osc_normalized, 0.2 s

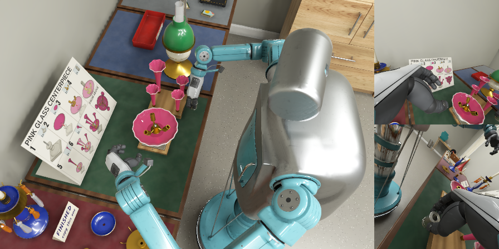R 315 -340 86, 0 0 -100, 32 95 0, 21, tips 14 25 124, 24 61 126, 6 62 125. L 496 61 346, -23 -73 -65, -96 29 0, 40, tips 15 -19 125, 24 -74 126, 6 -75 125. Base. Camera 307 537 1308, 2 -53 -85, -100 -9 4

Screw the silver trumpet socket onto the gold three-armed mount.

[0.050, 0.126, 0.105, -0.026, -0.010, 0.111, 0.86, 0.000, 0.000, 0.000, 0.000, 0.000, 0.000, 0.000, 0.000, 0.000, 0.000, 0.000, 0.000, 0.000, 0.000, 0.000, 0.16, 0.000, 0.000, 0.000, 0.000, 0.000, 0.000, 0.000, 0.000, 0.000, 0.000, 0.000, 0.000]
